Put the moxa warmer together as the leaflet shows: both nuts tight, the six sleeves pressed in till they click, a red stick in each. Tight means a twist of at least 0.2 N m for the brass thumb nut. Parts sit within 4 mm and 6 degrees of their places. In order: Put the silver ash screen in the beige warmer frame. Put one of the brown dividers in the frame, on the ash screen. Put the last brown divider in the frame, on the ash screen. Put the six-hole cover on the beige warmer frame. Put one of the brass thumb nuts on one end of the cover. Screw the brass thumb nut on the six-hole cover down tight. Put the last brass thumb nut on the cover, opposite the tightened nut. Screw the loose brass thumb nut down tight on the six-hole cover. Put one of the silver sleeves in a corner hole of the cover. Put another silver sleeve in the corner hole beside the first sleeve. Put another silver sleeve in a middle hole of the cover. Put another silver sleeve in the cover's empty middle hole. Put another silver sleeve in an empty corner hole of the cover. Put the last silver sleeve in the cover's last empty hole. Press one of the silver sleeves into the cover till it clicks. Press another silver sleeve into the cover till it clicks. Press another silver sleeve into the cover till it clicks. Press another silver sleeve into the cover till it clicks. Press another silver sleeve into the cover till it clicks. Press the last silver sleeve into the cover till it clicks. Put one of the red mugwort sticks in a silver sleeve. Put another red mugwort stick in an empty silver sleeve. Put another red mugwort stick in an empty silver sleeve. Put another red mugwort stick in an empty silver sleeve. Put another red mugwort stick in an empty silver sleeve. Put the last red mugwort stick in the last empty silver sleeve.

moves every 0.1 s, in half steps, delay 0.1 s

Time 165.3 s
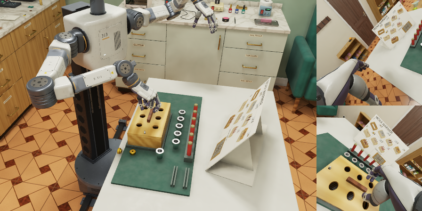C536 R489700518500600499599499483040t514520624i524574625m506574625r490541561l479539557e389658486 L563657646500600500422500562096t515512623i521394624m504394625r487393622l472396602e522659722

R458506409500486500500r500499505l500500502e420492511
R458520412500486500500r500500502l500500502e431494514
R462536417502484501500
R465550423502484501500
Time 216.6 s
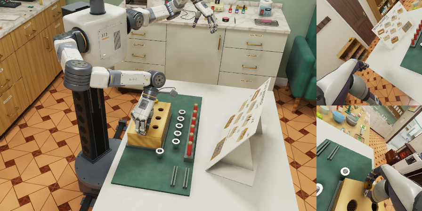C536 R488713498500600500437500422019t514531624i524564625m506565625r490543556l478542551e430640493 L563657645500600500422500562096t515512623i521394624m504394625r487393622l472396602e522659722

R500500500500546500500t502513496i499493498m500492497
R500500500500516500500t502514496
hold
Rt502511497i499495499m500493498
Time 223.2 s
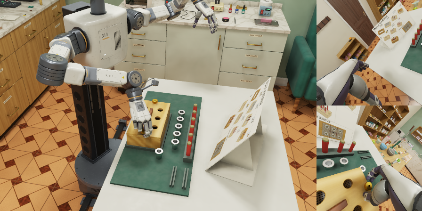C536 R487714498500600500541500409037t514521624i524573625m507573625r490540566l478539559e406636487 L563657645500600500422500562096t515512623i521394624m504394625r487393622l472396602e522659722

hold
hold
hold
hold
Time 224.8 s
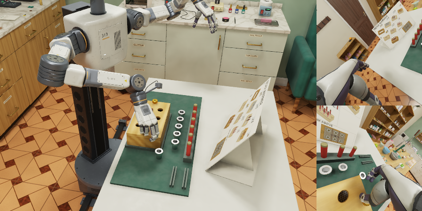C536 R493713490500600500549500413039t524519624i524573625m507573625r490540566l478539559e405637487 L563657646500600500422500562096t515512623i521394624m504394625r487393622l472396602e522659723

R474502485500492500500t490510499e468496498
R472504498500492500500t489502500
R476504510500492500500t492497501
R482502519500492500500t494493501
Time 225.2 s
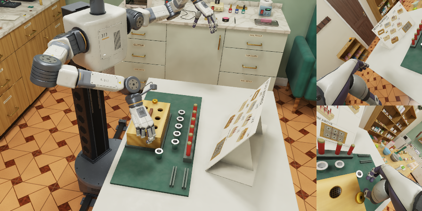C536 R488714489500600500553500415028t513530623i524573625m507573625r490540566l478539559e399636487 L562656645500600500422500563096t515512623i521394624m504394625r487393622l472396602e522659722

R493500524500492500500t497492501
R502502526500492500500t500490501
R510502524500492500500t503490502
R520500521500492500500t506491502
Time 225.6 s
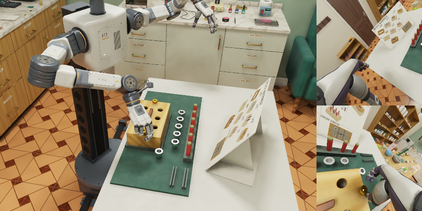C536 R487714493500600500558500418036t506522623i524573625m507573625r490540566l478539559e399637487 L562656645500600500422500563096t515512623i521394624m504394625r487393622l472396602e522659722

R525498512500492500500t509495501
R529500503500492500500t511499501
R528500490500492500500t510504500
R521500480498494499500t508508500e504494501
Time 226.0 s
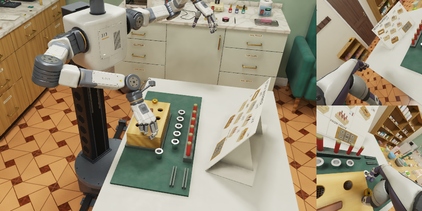C536 R492714495499600500563501422048t516510625i524573625m507573625r490540566l478539559e403637487 L563657646500600500422500562096t515512623i521394624m504394625r487393622l472396602e522659722

R510500475499494497500t504511499e499496502
R501500474500494500500t500513499
R489500473500494500500t496513499
R482500476498492499500t494511499
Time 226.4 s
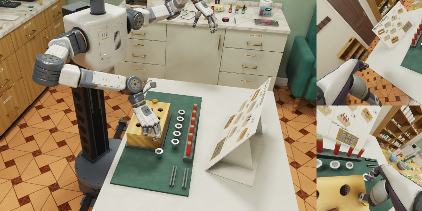C536 R494714491500600500567500425039t528519624i524573625m507573625r490540566l478539559e401636487 L563657646500600500422500562096t515512623i521394624m504394625r487393622l472396602e522659723

R474502485500492500500t491507500
R471504497500492500500t489500501
R473506511499492502500t486493502
R479506520499492502500t485487502
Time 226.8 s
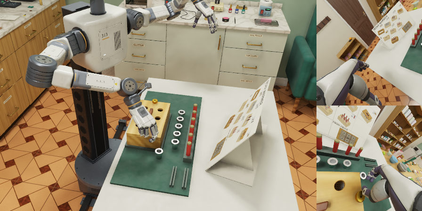C536 R489713490500600500570499429021t519537621i524573625m507573625r490540566l478539559e395637487 L563657645500600500422500563096t515512623i521394624m504394625r487393622l472396602e522659722

R491506528502492501500t488482503
R502504530502492501500t495480502
R512502525500492500500t500484502
R522500517500492500500t505490501
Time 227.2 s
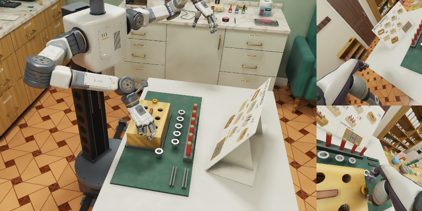C536 R489714495500600500574500433041t506517624i524573625m507573625r490540566l478539559e396637486 L562656645500600500422500563096t515512623i521394624m504394625r487393622l472396602e522659722

R527500506500492500500t506496501
R525500495500492500500t508501500e522490503
R521500487498494499500t507507500e513492502
R516500480498494499500t506511500
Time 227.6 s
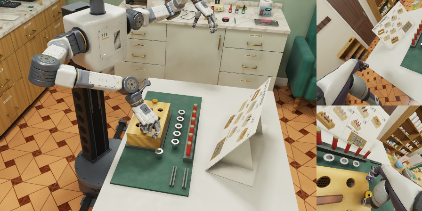C536 R493714495500600500578500438053t513505624i524573625m507573625r490540566l478539559e400636487 L562656646500600500422500563096t515512623i521394624m504394625r487393622l472396602e522659722

R508500474500492500500t504516500
R500500468500492500500t500520499
R496500459t495523499
R491500453t493524498
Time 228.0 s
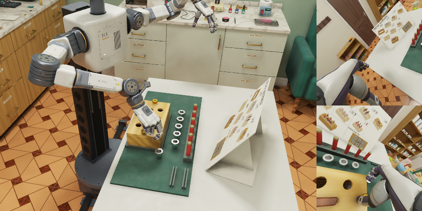C536 R494714492500600501581500441047t530511624i524573625m507573625r490540566l478539559e398636487 L563657646500600500422500562096t515512623i521394624m504394625r487393622l472396602e522659723

R474502463t488521498
R456504480t484513498
R455502513t492498500
R468498534t496491502
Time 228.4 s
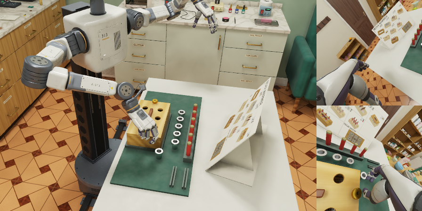C536 R487714488500600500581500441027t517531622i524573625m507573625r490540566l478539559e390638487 L562656645500600500422500563096t515512623i521394624m504394625r487393622l472396602e522659722

R487498542t498489502e494496501
R499500540e507490500
R504500527
R502500516
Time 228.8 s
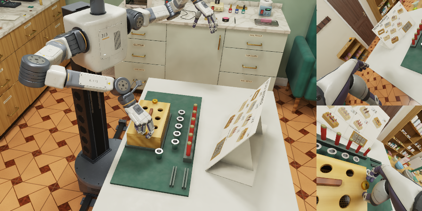C536 R486714496500600500581500441037t515521624i524573625m507573625r490540566l478539559e391637487 L563657646500600500422500562096t515512623i521394624m504394625r487393622l472396602e522659722

R500500507
hold
hold
hold
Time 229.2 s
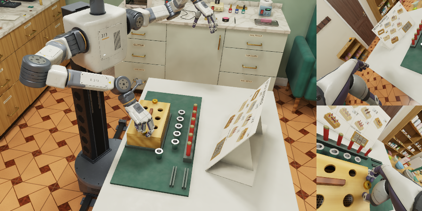C536 R486714497500600500581500441037t515521624i524573625m507573625r490540566l478539559e391637487 L563657645500600500422500562096t515512623i521394624m504394625r487393622l472396602e522659722

hold
hold
R502500501500476500500
R503500502500452500500e467514499
R501500498500446500500
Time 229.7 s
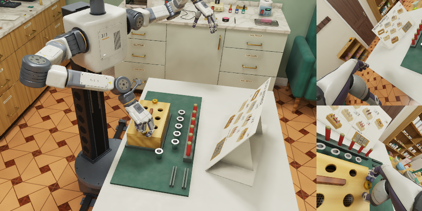C536 R486714498499600500587500451037t515521624i524573625m507573625r490540566l478539559e388638487 L563657645500600500422500562096t515512623i521394624m504394625r487393622l472396602e522659722

R499502497501450498500
R500500500501456498500
R500500500500462500500e486512500
R500500500500464500500
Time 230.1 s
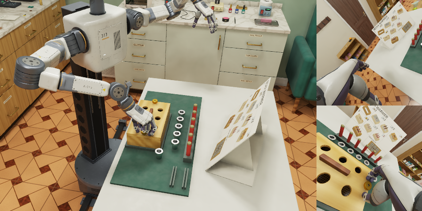C536 R486714498500600500599500485037t515521624i524573625m507573625r490540566l478539559e385639487 L563657645500600500422500563096t515512623i521394624m504394625r487393622l472396602e522659722

R498500499500466500500
R499500497500468500500
R501500498500468500500
R500500500500466500500
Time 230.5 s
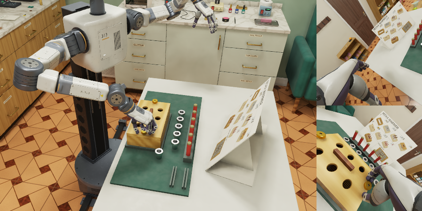C536 R486714497500600500600500510037t515521624i524573625m507573625r490540566l478539559e385641487 L563657645500600500422500562096t515512623i521394624m504394625r487393622l472396602e522659722

R500502500500464500500
R500500500500462500500
R500500500500458500500
R500500500500454500500
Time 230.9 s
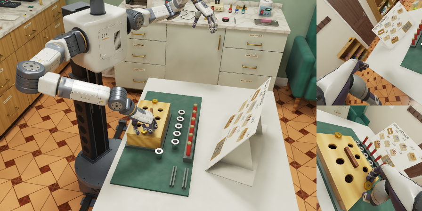C536 R486714497500600500593500536037t515521624i524573625m507573625r490540566l478539559e387644486 L563657645500600500422500562096t515512623i521394624m504394625r487393622l472396602e522659722

R501500498500448500500
R501500498500442500500e538510497
R500502500500436500500
R501502498500430500500
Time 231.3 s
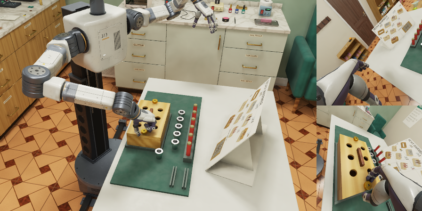C536 R486714497500600500571500570037t515521624i524573625m507573625r490540566l478539559e394647486 L563656645500600500422500562096t515512623i521394624m504394625r487393622l472396602e522659722

R503502499500426500500
R503500499500422500500e573504506
R502500501500428500500
R500498500500454500500
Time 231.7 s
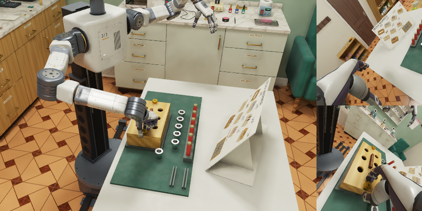C536 R486714497500600500531500595037t515521624i524573625m507573625r490540566l478539559e405649486 L563657645500600500422500562096t515512623i521394624m504394625r487393622l472396602e522659722

R500500500499484502500
hold
hold
hold
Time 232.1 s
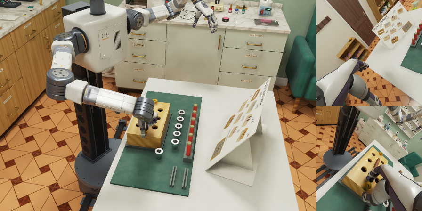C536 R486714497500600500510500599037t515521624i524573625m507573625r490540566l478539559e411650487 L563656645500600500422500562096t515512623i521394624m504394625r487393622l472396602e522659722

hold
R498500499t500511500i500489500m500489500
R496500499t501510499i499496500m500495499r500500499
R496500499t500504500i500497500m500496500r499500500
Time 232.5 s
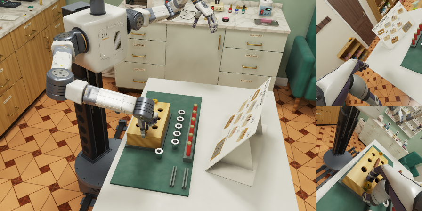C536 R486714497500600500511500599028t515525624i524568625m507568626r490540566l478539559e410650487 L563657645500600500422500562096t515512623i521394624m504394625r487393622l472396602e522659722

R497500501500504500500t500503500i500495500m500498500r499500500
R500500500500528500500i500496500m500501500
R500500500500556500500t500503500i500495500
R497500501500568500500t501509497i499496498m499494498r501500499e436488495
